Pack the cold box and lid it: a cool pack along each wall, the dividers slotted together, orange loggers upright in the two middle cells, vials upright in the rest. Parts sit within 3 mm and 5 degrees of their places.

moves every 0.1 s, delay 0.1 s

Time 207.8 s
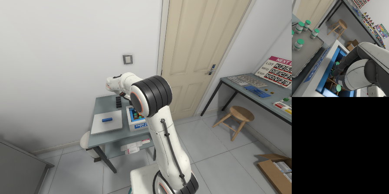C541 R485649386506599484597498525000t521559676i533572678m509573677r486559585l470557578e506545305

R501499499
R502497499
R504493498
R506491496
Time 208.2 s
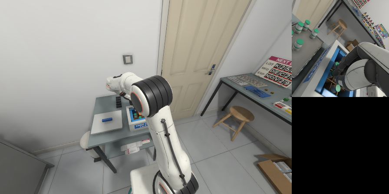C541 R486648386506598484597498526000t521559676i534573678m509573677r486559585l470557578e506545305

R507491496
R506493496
R504496497
hold
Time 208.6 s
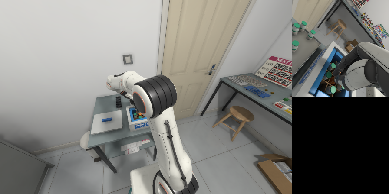C541 R488645384506599484597499525000t521559676i534573678m509573677r486559585l470557578e508543302

hold
R498499502
R495499503
R493501504
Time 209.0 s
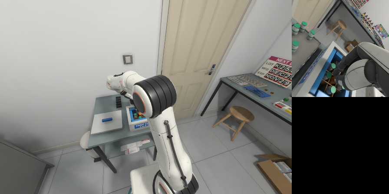C541 R486645385506598484597498525000t521559676i534573678m509573677r486559585l470557578e507543303

R494503503
R497506502
R499508500
R501507499500500500500
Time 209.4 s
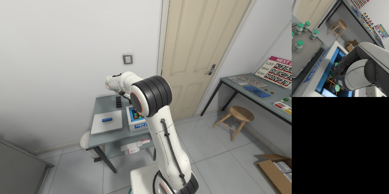C541 R484648386506598484597498525000t521559676i534573678m509573677r486559585l470557578e505545305

R501505499
R502502499
R503501498
R503501498
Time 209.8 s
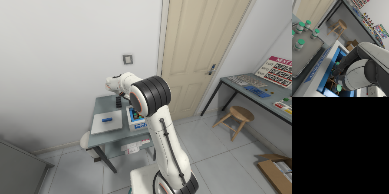C541 R485649386506598484597498526000t521559676i533572678m509573677r486559585l470557578e505545305

R503501498
hold
hold
R502499499
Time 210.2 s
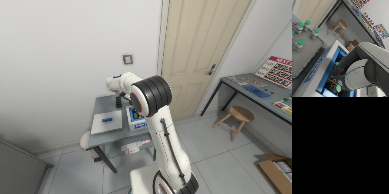C541 R485649386506599484597498526000t521559676i533572678m509573677r486559585l470557578e505545305

R502497498
R504493497
R506491496
R507491496
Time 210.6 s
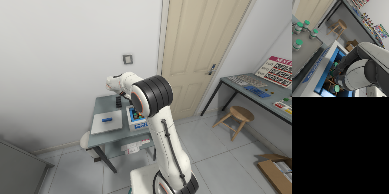C541 R486647385506598484597498525000t521559676i534572678m509573677r486559585l470557578e506544304

R506493497
R504495498
hold
hold
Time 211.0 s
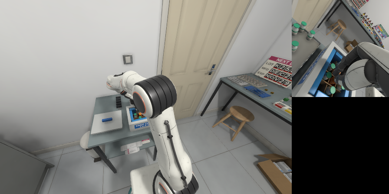C541 R488645384506598484597498525000t521559676i534572678m509573677r486559585l470557578e508543302

hold
R501490502t501502499i500501500m500500499r500500501l501500501
R501483508501499500500t500495500i501508501m500506501r500500503l500500502
R500488523504495501500t500488500i502513500m500513500r500498507l500499502
R499499538507491501500t500485501i500514500m500515501r500499507l500499502
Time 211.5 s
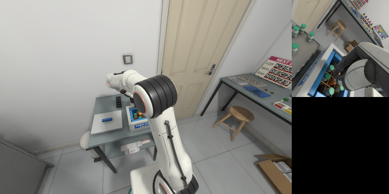C541 R488641386506599484597498526000t521558676i534574678m509574677r486559587l470557579e508543302

R498504547509490501500r500498504l500500502
R497504550510489502500t500495500i499505500r500500502l500500502
R498504550510489502500l500500502
R498504549510489502500l501500502
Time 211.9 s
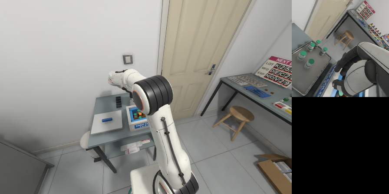C541 R487642409506600497591496541023t521544677i534589678m509589678r486557593l469556582e506547309

R498508542510489502500l501500502
R499513532510490502500
R500517518508492501500l500499502
R501519507506494501500
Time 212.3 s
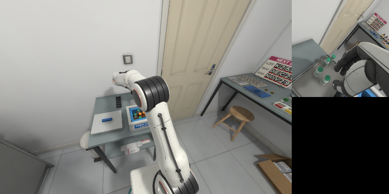C541 R486647426504599510584492554024t521544676i534589678m509589678r486557594l470556584e506549313

R501513501504497501500
hold
hold
hold
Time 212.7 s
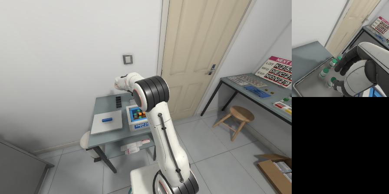C541 R486651427503599514582490557024t521544676i534589678m509589678r486557594l469555585e506549313

R501501499
R501505499501500500500
R501515499
R501523499t500502500i500497500m500497500
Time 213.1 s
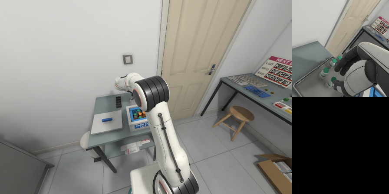C541 R486652427503599515582489556024t521544676i534589678m509589678r486557594l469555585e506549313

R501519499t500504500i500495500m500494500
R501509499t500504500i500495500
R501502499t500504500i500494500m500494500
Rt500499500i500499500m500494500
